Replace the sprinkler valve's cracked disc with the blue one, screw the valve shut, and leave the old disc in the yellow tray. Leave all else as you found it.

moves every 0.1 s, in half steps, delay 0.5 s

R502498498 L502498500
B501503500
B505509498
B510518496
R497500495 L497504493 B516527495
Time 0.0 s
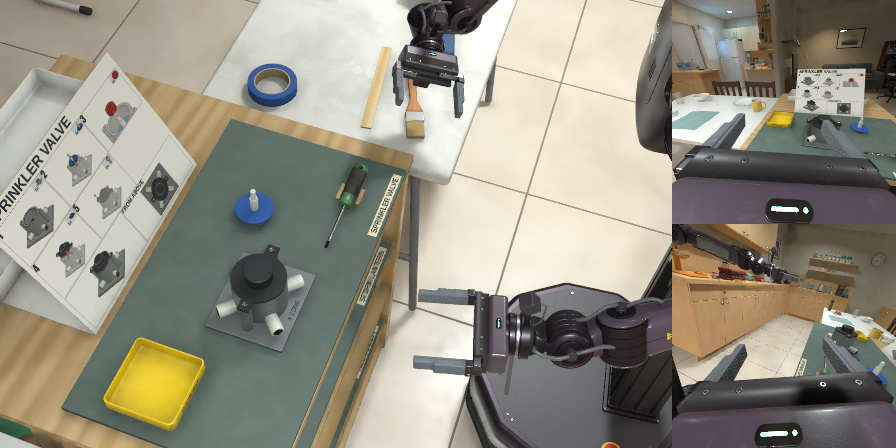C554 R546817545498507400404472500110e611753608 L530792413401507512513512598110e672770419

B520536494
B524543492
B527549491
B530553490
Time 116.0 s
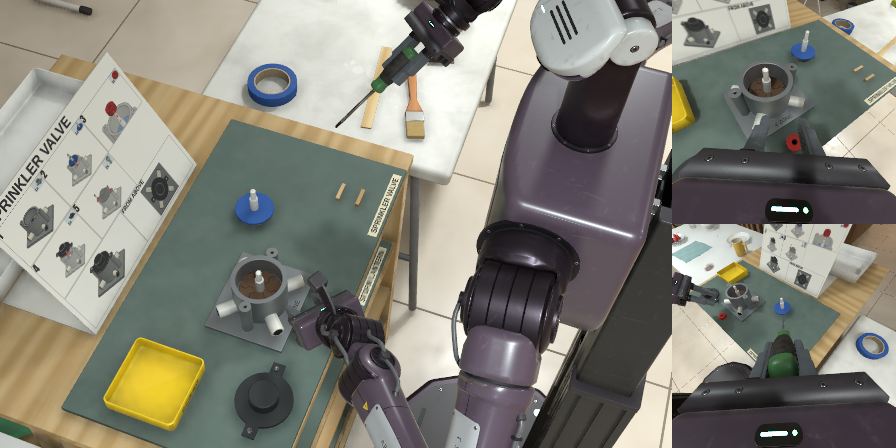C554 R525793543431564468458501591029e644751539 L487835448460565565585500552040e534778330

hold
hold
hold
hold
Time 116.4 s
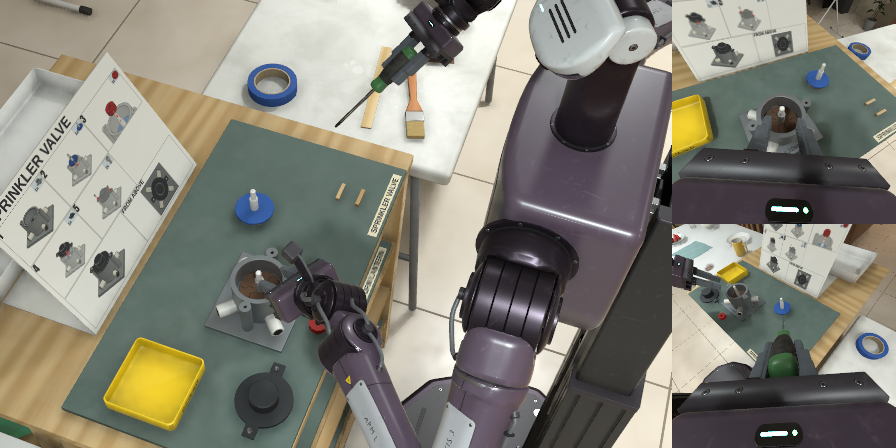C554 R525793543431564467458501591029e644751539 L474824455451563560577500563035e531783336

hold
L503500497
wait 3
L497508503
L491518512
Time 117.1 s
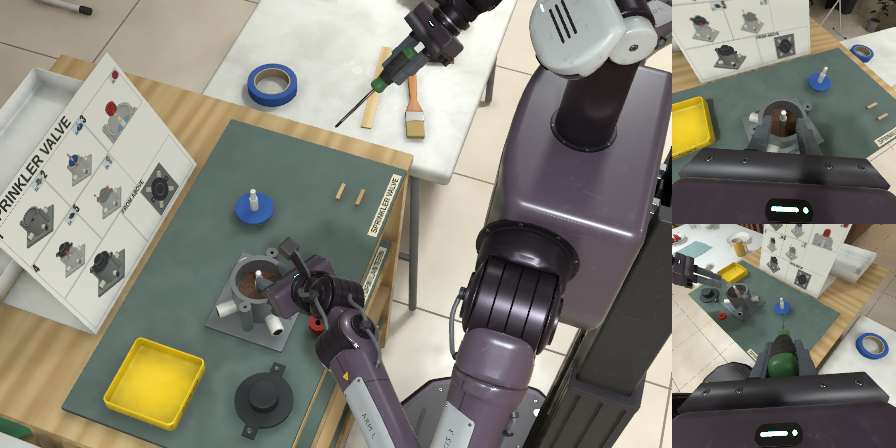C554 R525793543431564467458501591029e644751539 L474823455450563559577500564035e530784337

L483528521
L478534524
L481532522
L486524517
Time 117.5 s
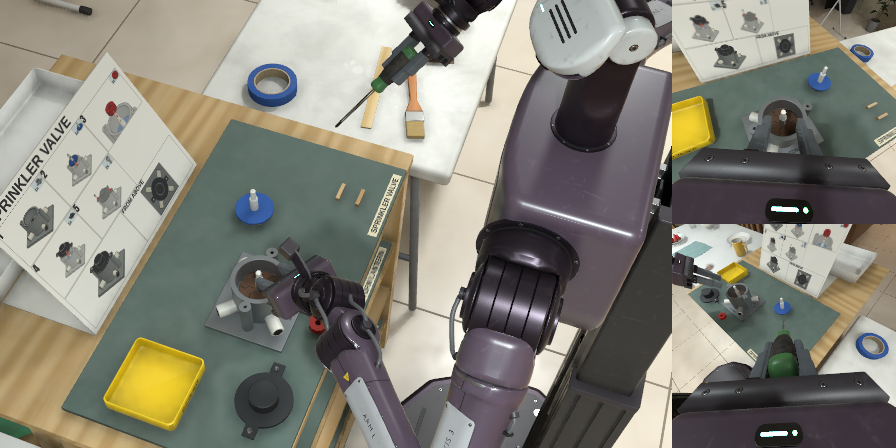C554 R525793543431564467458501591029e644751539 L474823455450563559577500564035e531784337

L489518512
L492514509
L497508503500502500500
L500502500
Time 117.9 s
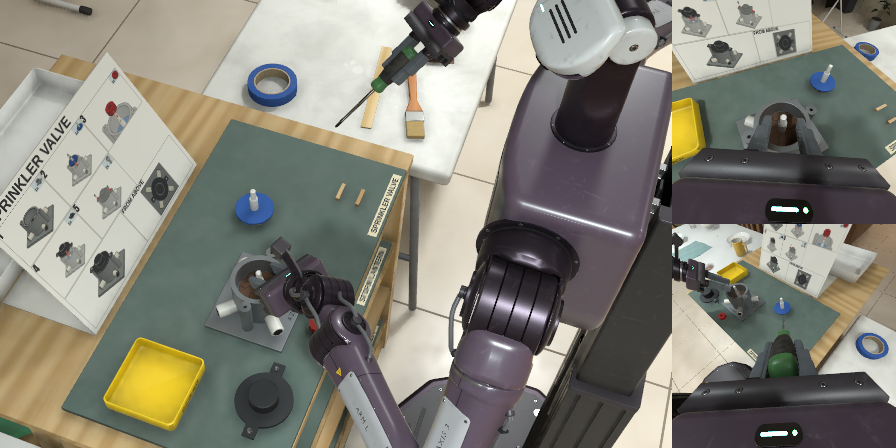C554 R525793543431564468458501591029e644751539 L470830460450563559577500564035e529788342

hold
L500498498502500500465
hold
hold
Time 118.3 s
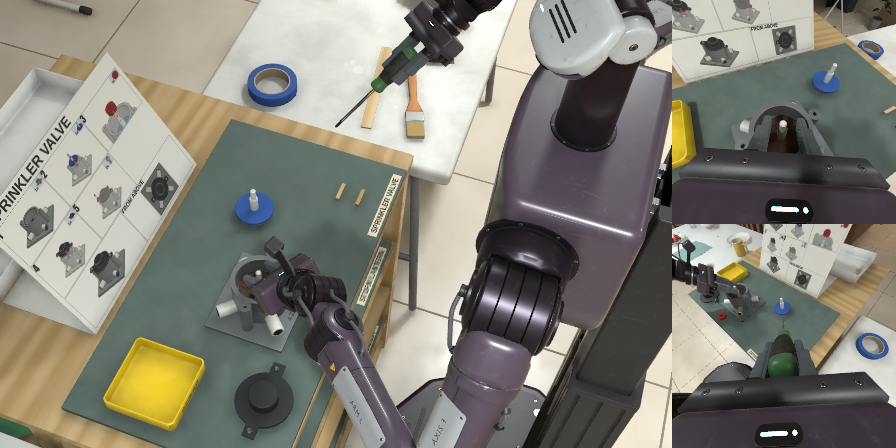C554 R525793543431564467458501591029e644751539 L467834463450563559577500564035e528790347

hold
hold
L502498498500500500500
L502498498
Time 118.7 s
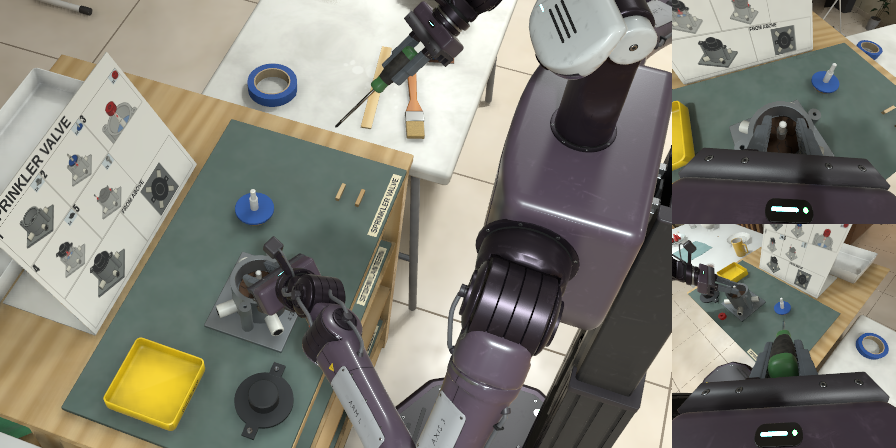C554 R525793543431564467458501591029e644751539 L467834463450563560577500564035e528790347

hold
hold
hold
hold
hold
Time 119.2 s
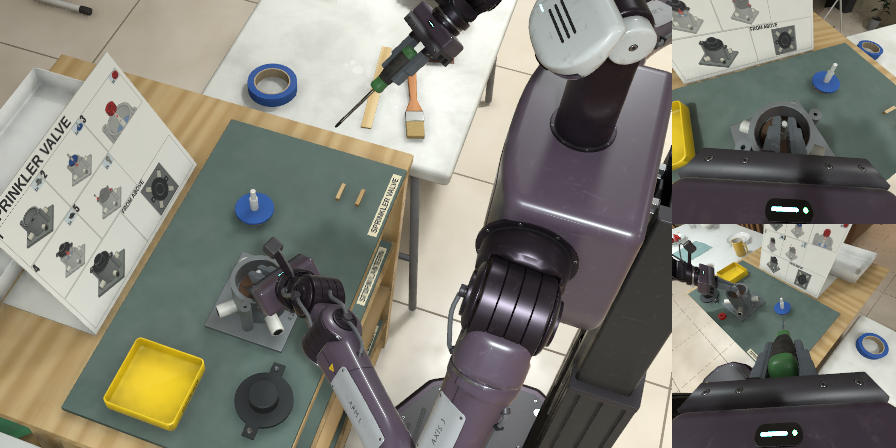C554 R525793543431564467458501591029e644751539 L467834463450563560577500564009e528790347

L502496498
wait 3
L502488498
L502474498
L502456498e498500500
L501444496e496500501
L495438493500498500500e492498500
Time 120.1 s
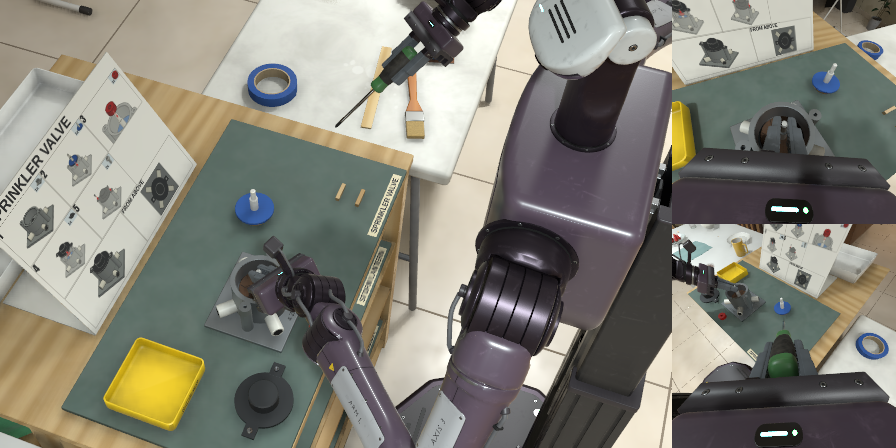C554 R525793543431564467458501591029e644751539 L467834463450563560577500564009e528790347

L489442485500496500500
L468462467500492500500
L449482444500488500500
L435496431500484500500
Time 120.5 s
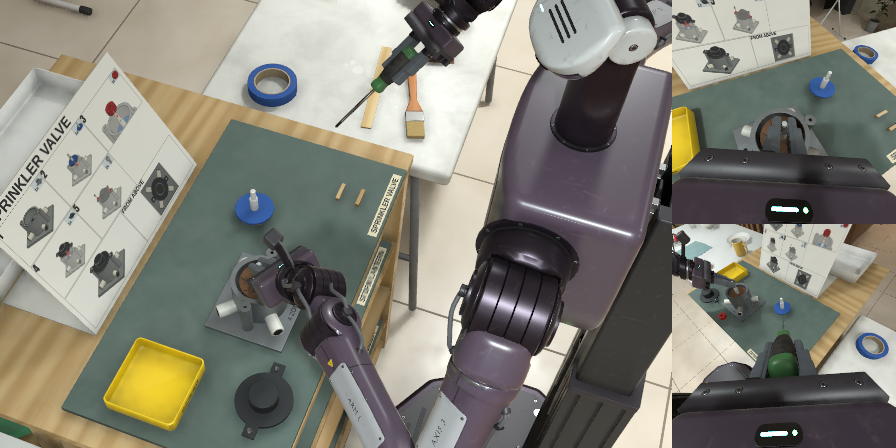C554 R525793543431564467458501591029e644751539 L467827464450563560577500564009e528790347

L430504426500480500500e503484478
L429508423500480500500e504486480
L430510424500482500500e500484482
L430516424500482500500e497486483
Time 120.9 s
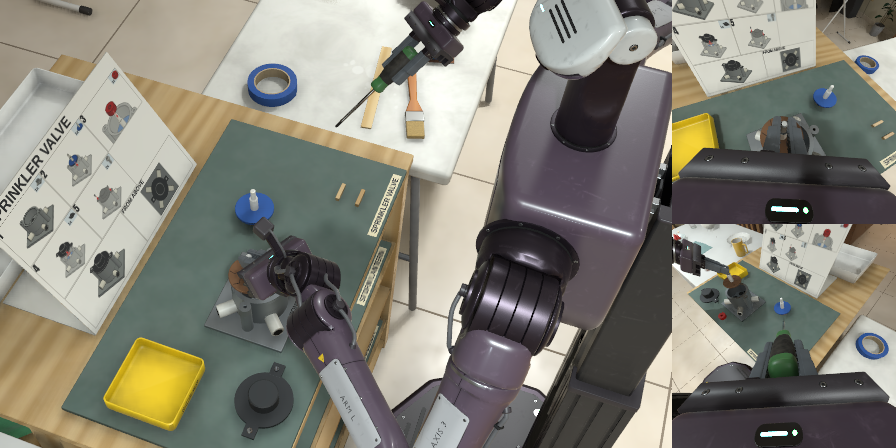C554 R525793543431564467458501591029e644751539 L462817459448563557574500567009e526788345

L430522426500480502500e498490489
L432524426500480502500e497492493
L436526429500482500500e497496497
L449534442500486500500
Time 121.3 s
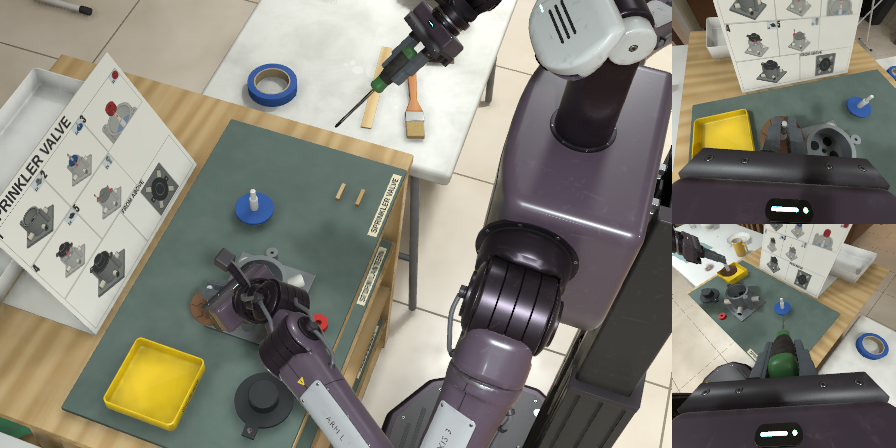C554 R525793543431564467458500591029e644751539 L448818445441563551565500576009e526784340

L464538459500490502500
L482534478
L496526491500498500500
L502514498
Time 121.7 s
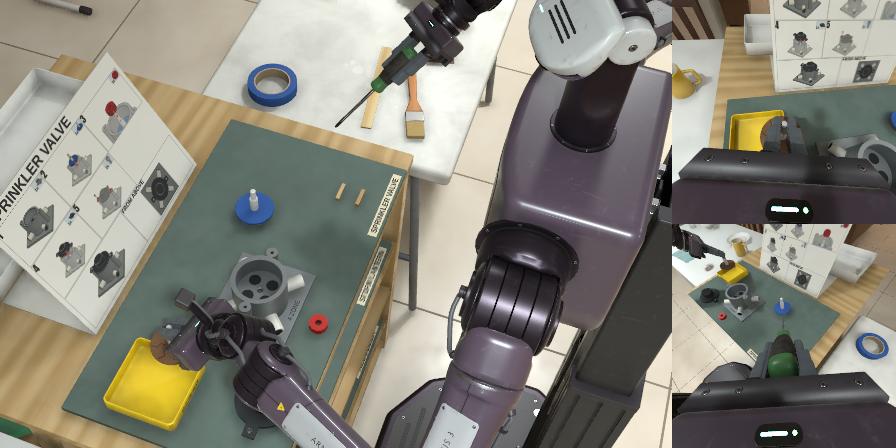C554 R525793543431564467458501591029e644751539 L431823427434563541553500585009e526782337

hold
hold
hold
L500508498
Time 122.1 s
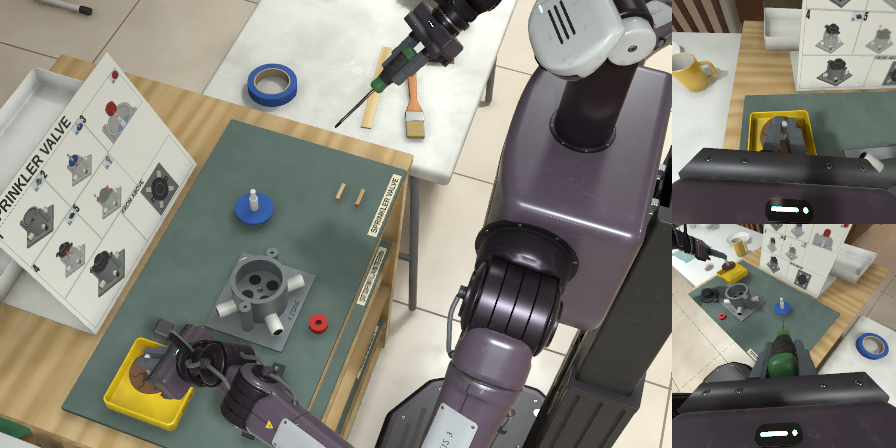C554 R525793543431564468458501591029e644751539 L424831420431563537547501588009e525782337

L500518498
L502528498
L502534498
L502530498
L502520498
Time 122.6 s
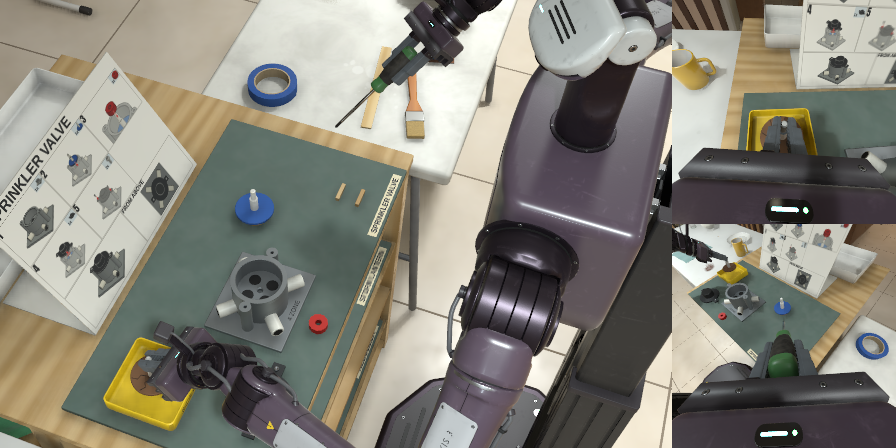C554 R525793543431564467458501591029e644751539 L424832420431563536547500588009e525782338

hold
hold
hold
L500500498500500500526
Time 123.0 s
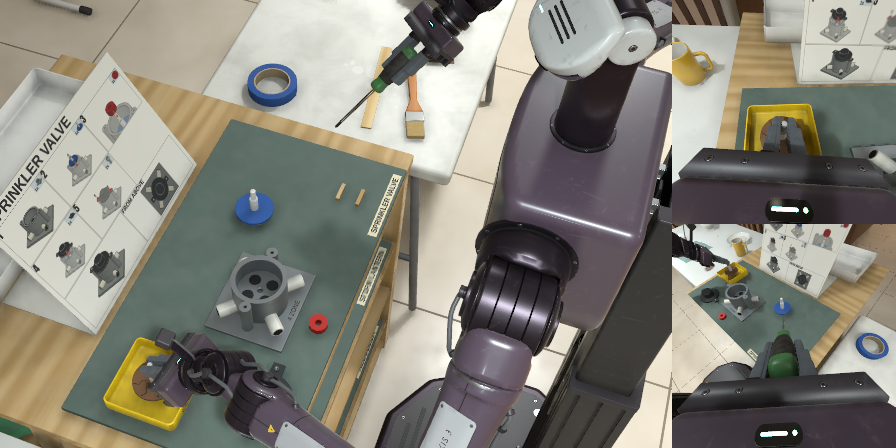C554 R525793543431564467458501591029e644751539 L424838420431563536547500588009e526784339

hold
hold
L502498498
hold
hold
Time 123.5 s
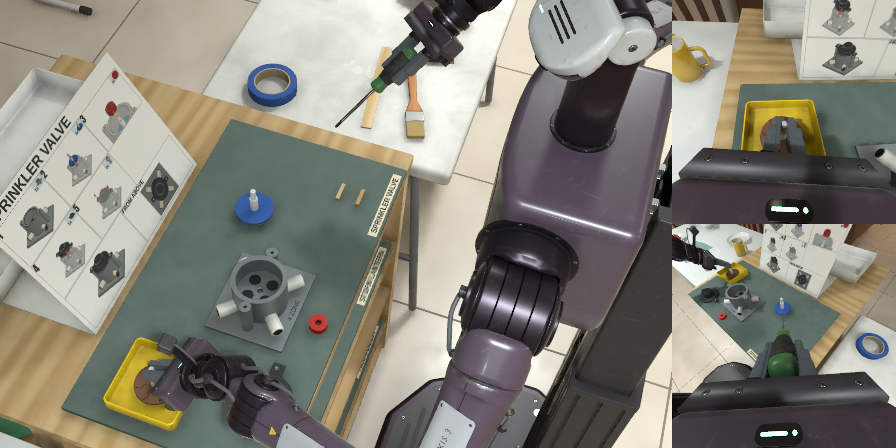C554 R525793543431564467458501591029e644751539 L424841420431563536547500588009e526784340

hold
hold
L502498498
L510490494
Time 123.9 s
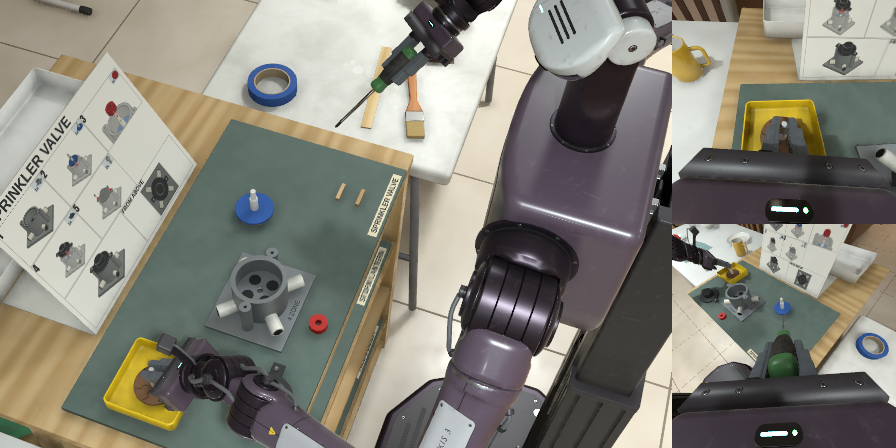C554 R525793543431564467458501591029e644751539 L424841420431563536547500588018e526784340

L516478491
L531462490e517486477
L543452499500502500500
L546460532500506500500
L544474571502510502500
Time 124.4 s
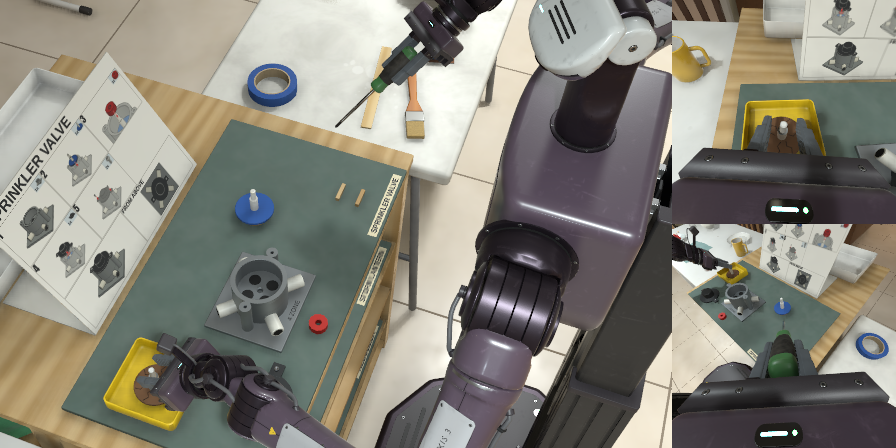C554 R525793543431564467458501591029e644751539 L424841420431563536547500588035e526784340

L541484593502512502500
L540488599502512500500
L542490599500512500500e491536549
L544490598500512500500e493536554
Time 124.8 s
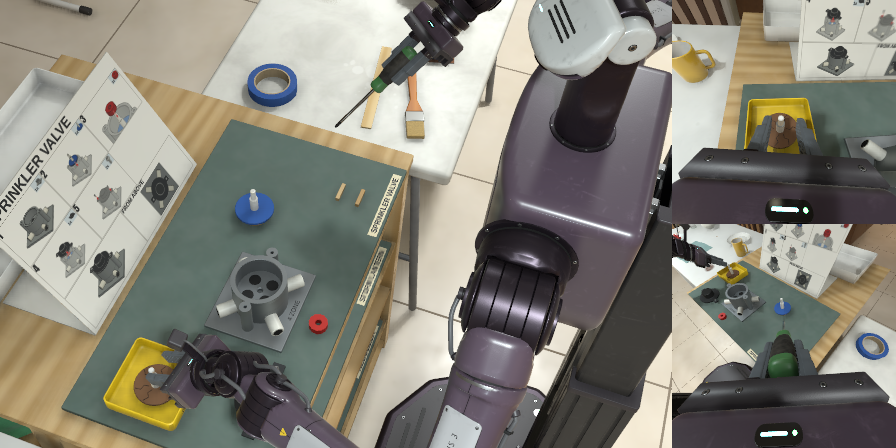C554 R525793543431564467458501591029e644751539 L429835418431563536547500588035e529781335

L543492597502512500500e488530555
L543494597502514502500e486526556
L543498597502514502500
L543498597502512500500
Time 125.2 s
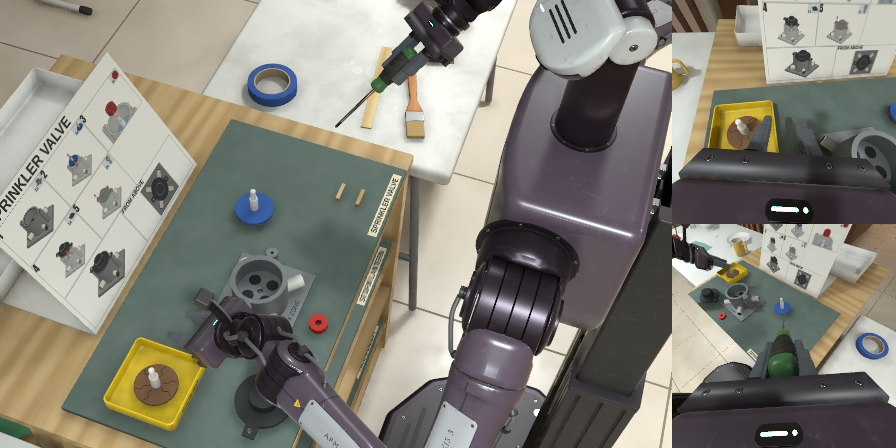C554 R525793543431564468458501591029e644751539 L438830434434562542554500584035e528785340

L541500595502512500500
L543502595502512500500e488516567
L543504595500512500500e491516572
L543504595500512500500e491512572
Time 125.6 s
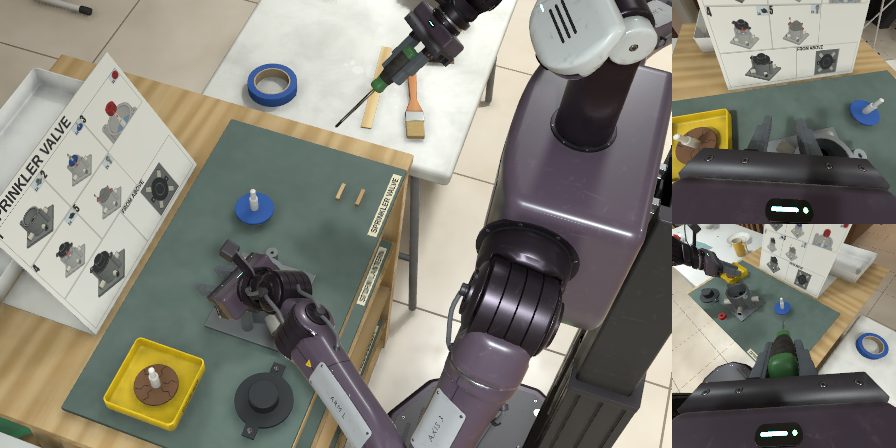C554 R525793543431564468458501591029e644751539 L449829459438562549562500578035e525792352

L540504588502512502500e490506567
L537502577502510502500e493502560
L525502554502508500500
L516500532
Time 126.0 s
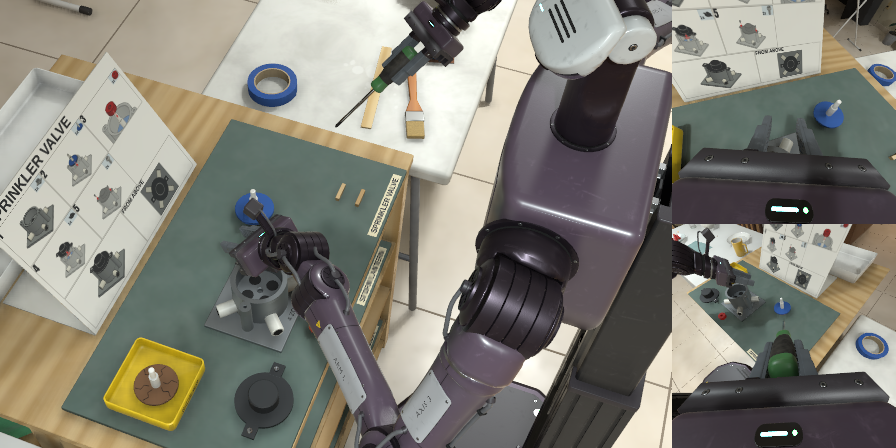C554 R525793543431564467458501591029e644751539 L456829478442561554569500573035e522796366

L510500512500502500500
hold
hold
hold
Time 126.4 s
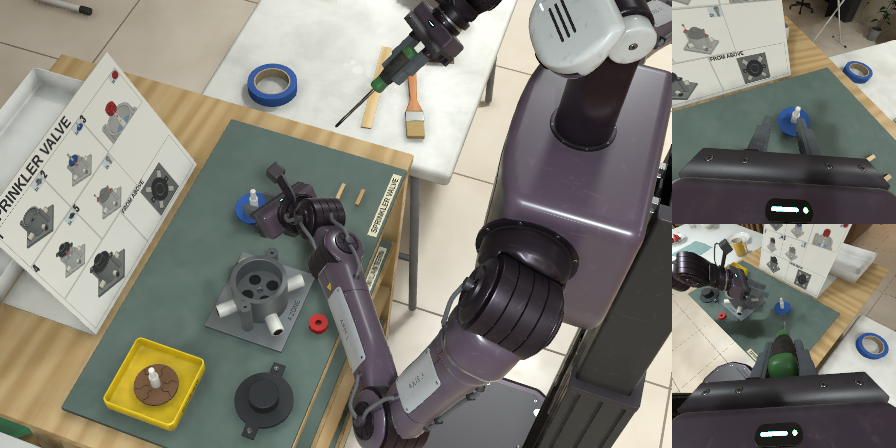C554 R525793543431564467458501591029e644751539 L466830501447560560575501566035e520798380

hold
hold
L499500496
hold
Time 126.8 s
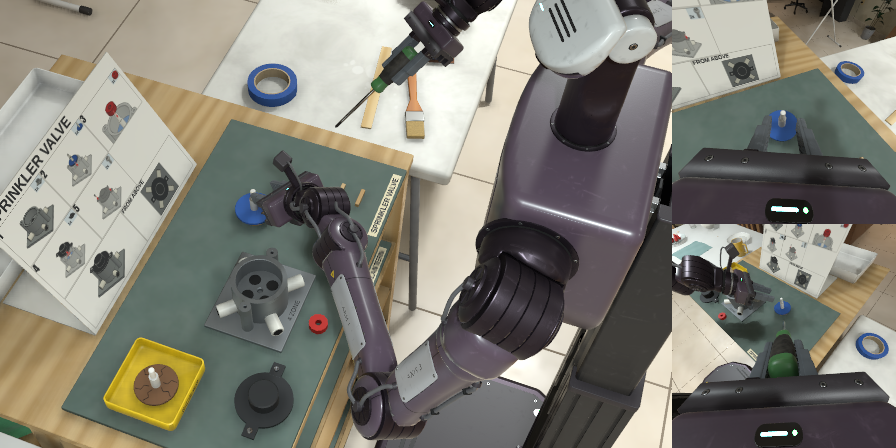C554 R525793543431564467458501591029e644751539 L468830505449560561577501564035e520798384

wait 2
L497506503
L492514510
L486524519
L482530525
L483528523
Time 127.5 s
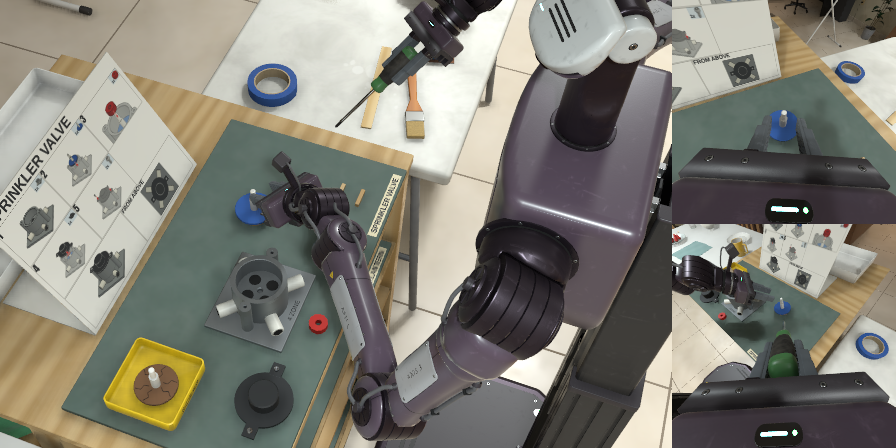C554 R525793543431564467458501591029e644751539 L468831505449560561577500564035e520798384

L486522517
L489518512
L492512509
L495506503
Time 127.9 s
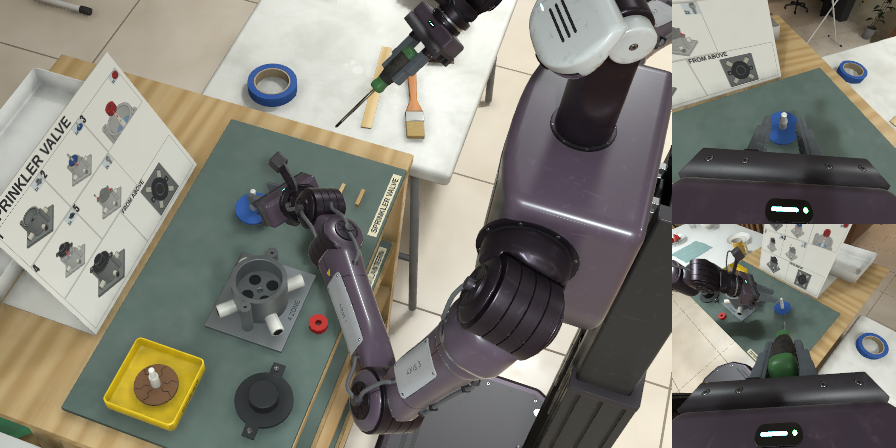C554 R525793543431564468458501591029e644751539 L466834508448560561577500564035e519797387

L500500500
hold
L502498498502500500465
hold
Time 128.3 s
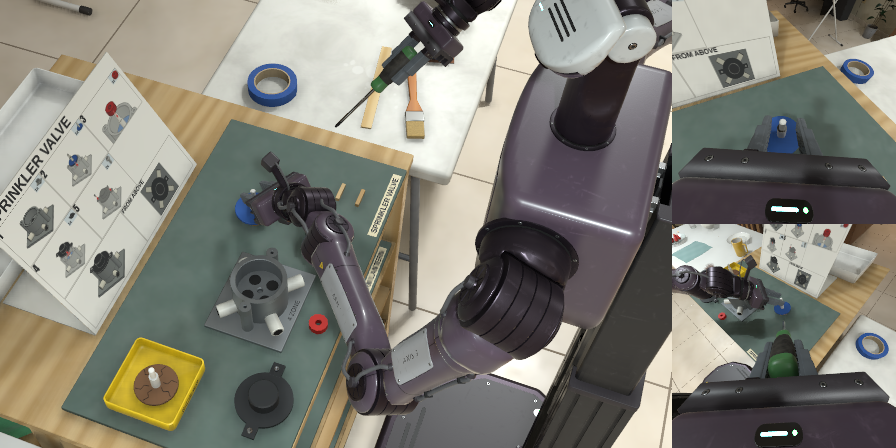C554 R525793543431564467458501591029e644751539 L462840513449560561577500564035e518796393

hold
L501498496
hold
hold
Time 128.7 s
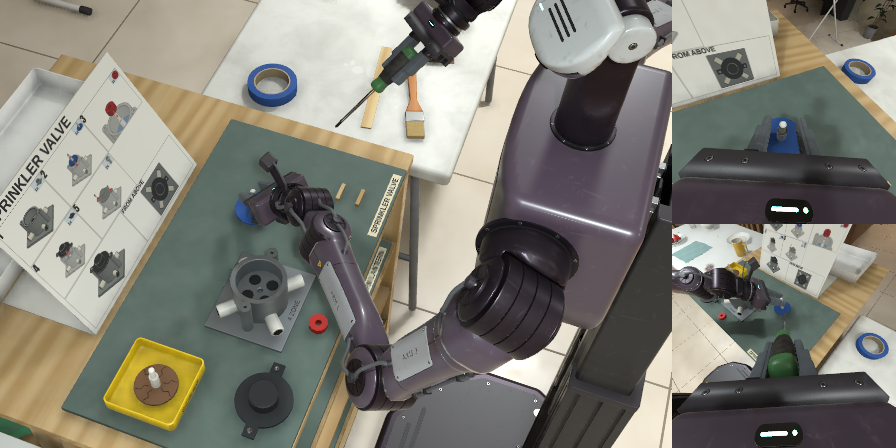C554 R525793543431564467458501591029e644751539 L462841514448560561577500564035e518796394

hold
hold
hold
hold
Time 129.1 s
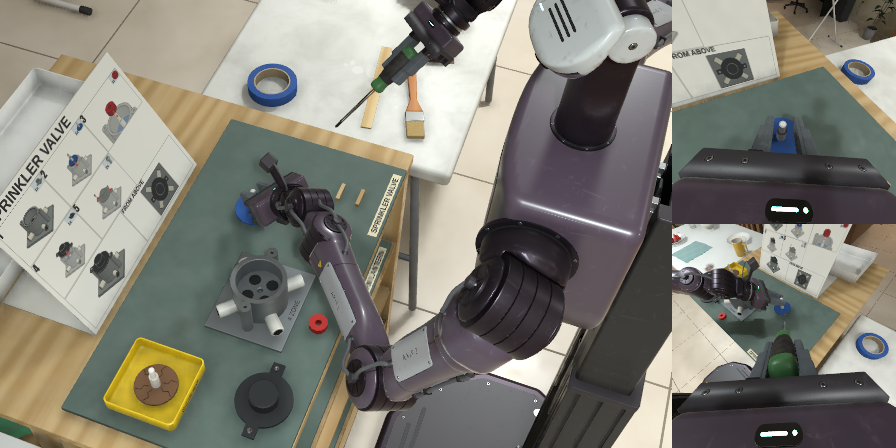C554 R525793543431564467458501591029e644751539 L462841513448560561577500564021e518796394

L500486498
L501470496
L502446490e500502492
L502428482e499502484
L504422460e499502467
L505426438500500500500e505504450
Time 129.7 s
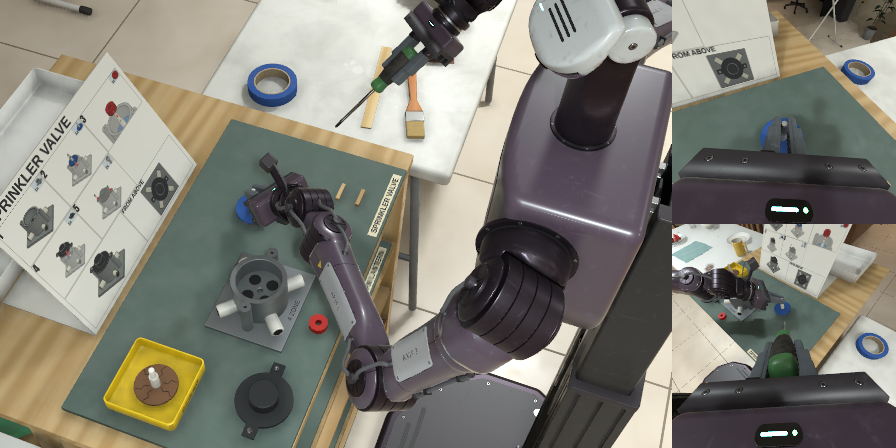C554 R525793543431564467458501591029e644751539 L462841513448560561577500564009e518796394

L509440420
L510454408
L512468398
L513480394e538500418
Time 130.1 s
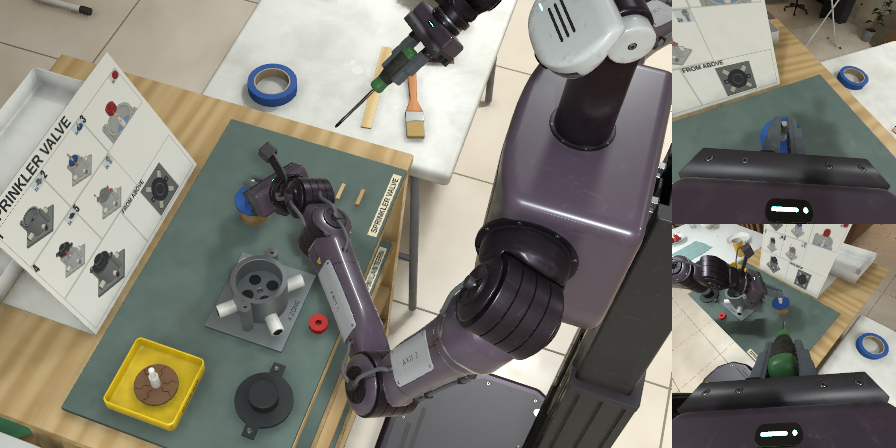C554 R525793543431564467458501591029e644751539 L462831512449560561577500564009e518796391

L511494394e544496417
L510506396
L509516410
L509524430
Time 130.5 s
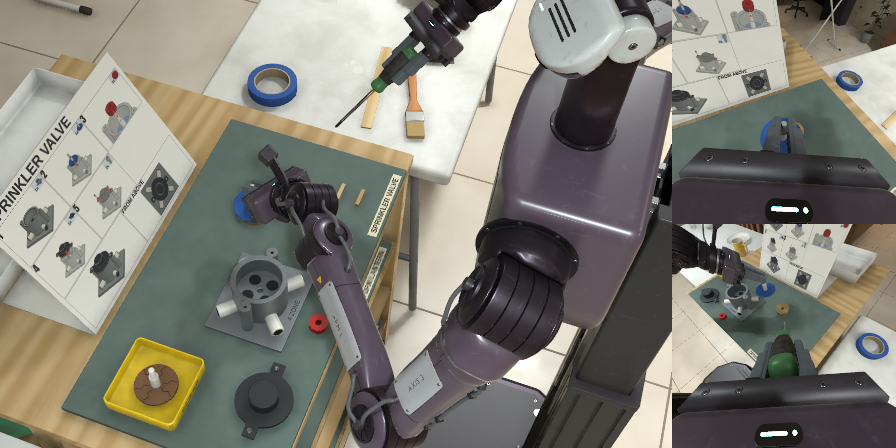C554 R525793543431564467458501591029e644751539 L463817496449560561577500564009e520797377

L505528458e520488465
L502526482
L501516494
hold
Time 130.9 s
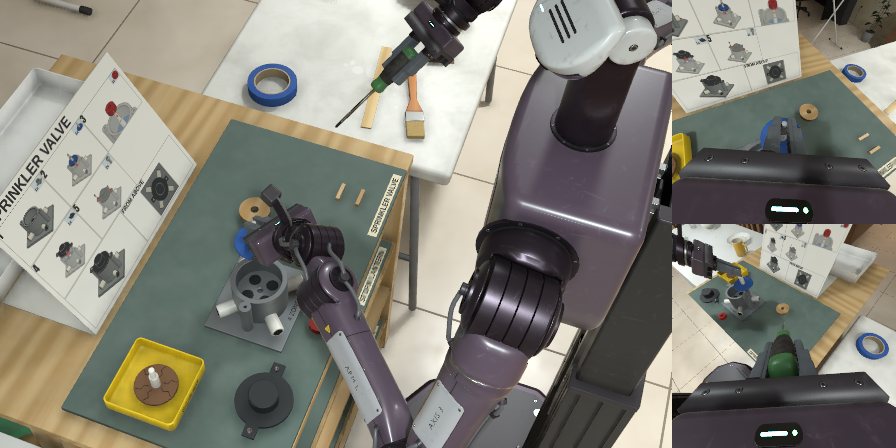C554 R525793543431564467458501591029e644751539 L465815476448560561577500564009e528796357

hold
hold
L501510496
L503524497
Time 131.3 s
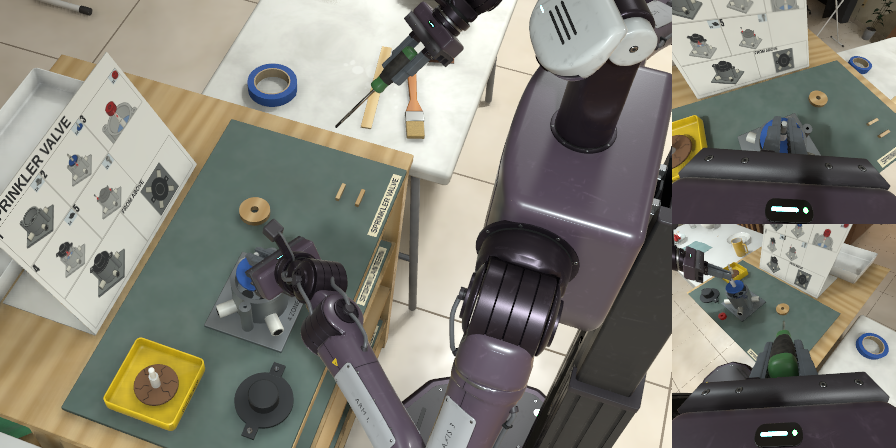C554 R525793543431564467458501591029e644751539 L466821463449560562577500564009e533792348

L503534497
L501538496502500500500
L502534498
L502528498
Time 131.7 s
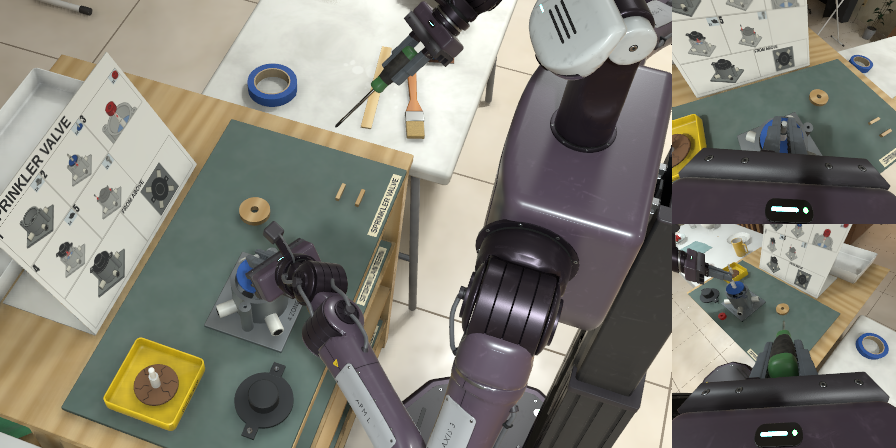C554 R525793543431564467458501591029e644751539 L467821463449560561577500564009e533792348

L501522496
L501516496
L500508498
hold
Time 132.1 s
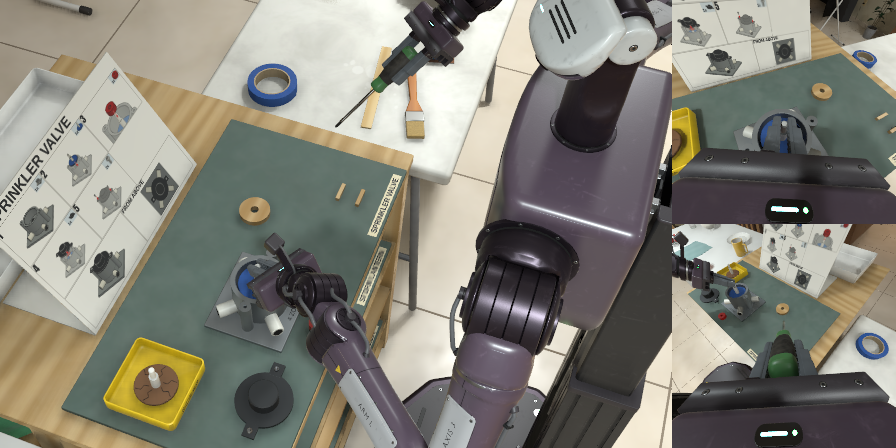C554 R525793543431564467458501591029e644751539 L467830463449560562577500564009e534792347

hold
L502502498500502500526
hold
L501502496
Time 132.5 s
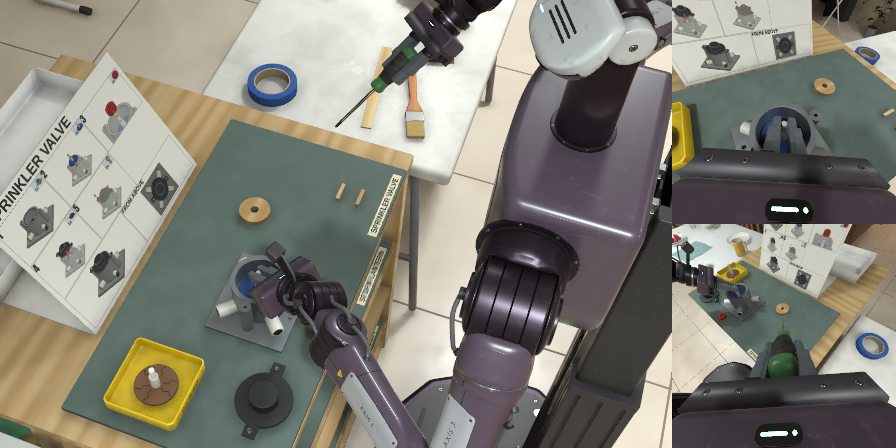C554 R525793543431564467458501591029e644751539 L467834463448559562577500564009e534793348

hold
hold
hold
L505494495
L508486490e510498494
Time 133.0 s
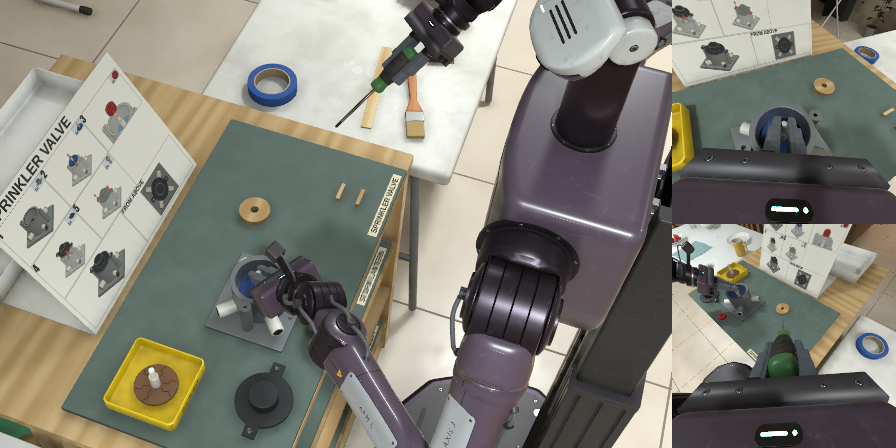C554 R525793543431564467458501591029e644751539 L467834463449559562577500564009e534793348

L517474479
L529462467
L546474459498506498518
L561504454497514497500
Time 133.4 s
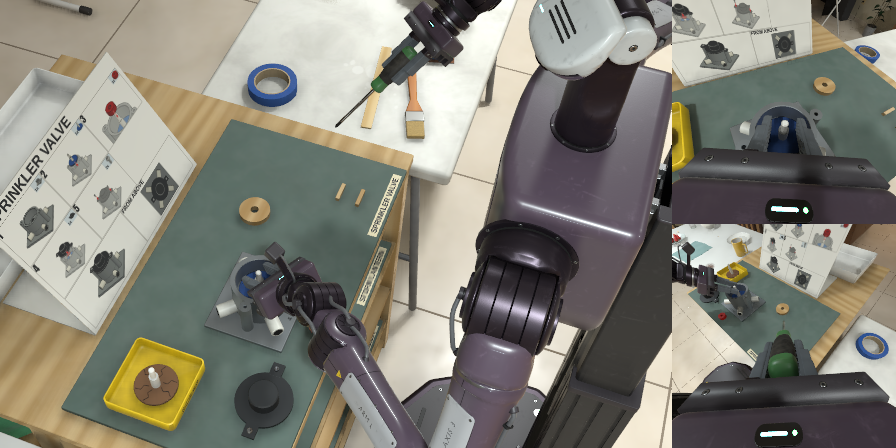C554 R525793543431564467458501591029e644751539 L467834463449560562577500564035e534793348

L572530452495518497500
L578544451495520497500
L576546453495522497500e516454454
L570544458495520497500
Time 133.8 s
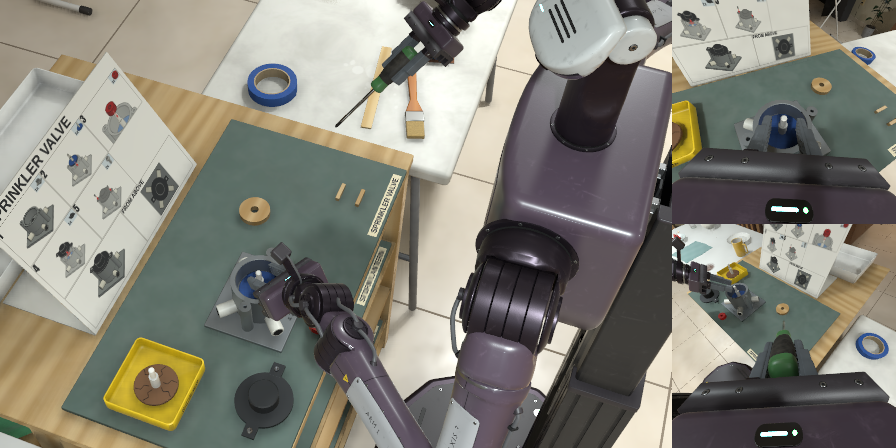C554 R525793543431564467458501591029e644751539 L469830460449560562577500563035e536790343

L556534467497516497500
L538522477498512498500
L521512486
hold
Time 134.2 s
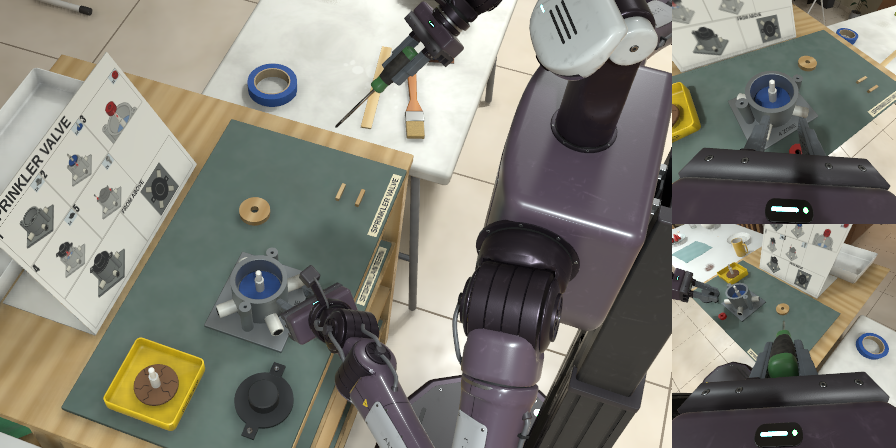C554 R525793543431564467458501591029e644751539 L485834449458563566585500553047e539780330

L502500498
hold
hold
hold
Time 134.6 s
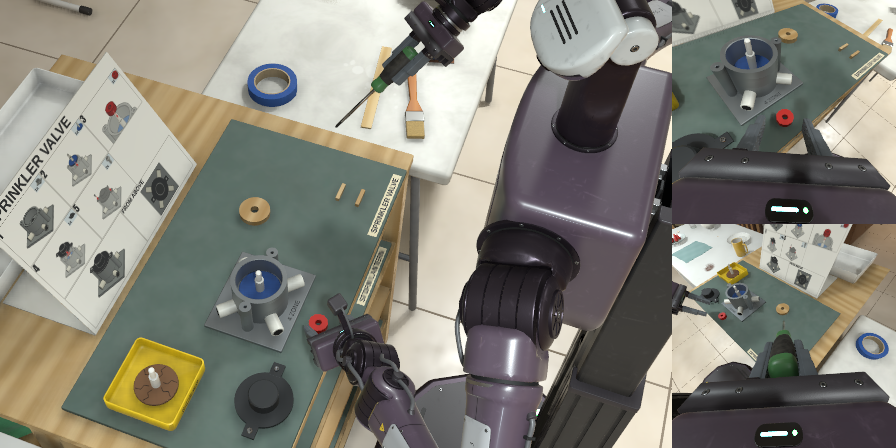C554 R525793543431564467458501591029e644751539 L497841442468566568591500542053e541773324

L497508505
L493518513
L489528522
L487536530
L488534528
